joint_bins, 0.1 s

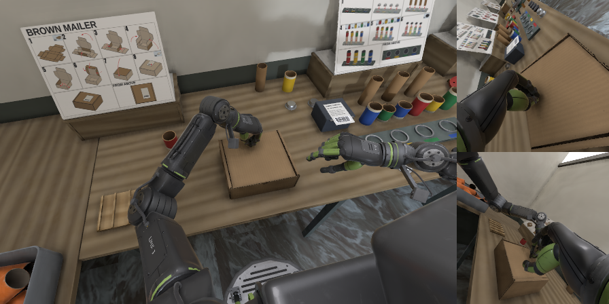R joints 13 81 -26 141 -58 15 131, 334 -111 201, 28 61 -74, 31 67 67, 30, tips 15 16 124, 15 78 126, 6 44 74, -10 40 66, -21 39 60. L joints 60 22 -51 85 76 -77 -38, 523 22 98, 11 -1 -99, -9 100 -1, 0, tips 16 -46 124, 23 -53 125, 6 -48 124, -10 -43 56, -22 -42 50. Torso joints 382. Base. Camera 82 173 686, 58 -10 -81, -21 -98 -3

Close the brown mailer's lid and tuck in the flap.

105 132 147 128 145 122 110 51 128 131 128 128 128 128 128 128 128 128 128 128 128 128 128 130 128 129 129 129 126 129 0 128 128 128 128 128 128 128 128 128 128 128 128 128 128 128 128 128 128 128
